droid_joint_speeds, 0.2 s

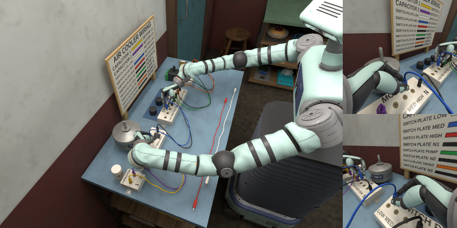R joints 74 20 -47 56 91 -46 43, 659 81 852, -20 69 -70, 96 28 0, 0, tips 15 31 105, 15 49 107, 6 38 53. L joints 58 35 10 45 105 -98 16, 660 288 852, -20 -70 -69, -96 28 0, 0, tips 16 -30 105, 17 -48 107, 5 -37 53. Torso joints 180. Base. Camera 362 752 1581, 25 -63 -74, -93 -36 -2

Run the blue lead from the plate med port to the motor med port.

[0.00, -0.01, 0.01, -0.03, 0.01, 0.01, -0.04, 0.99, -0.007, -0.029, 0.014, -0.008, 0.024, 0.012, 0.000, 0.000, 0.000, 0.01, -0.01, 0.00, -0.03, -0.01, 0.01, -0.02, 1.00, -0.017, 0.034, 0.020, -0.009, -0.032, 0.021, 0.000, 0.000, 0.000, 0.000, 0.000, 0.000, 0.00]
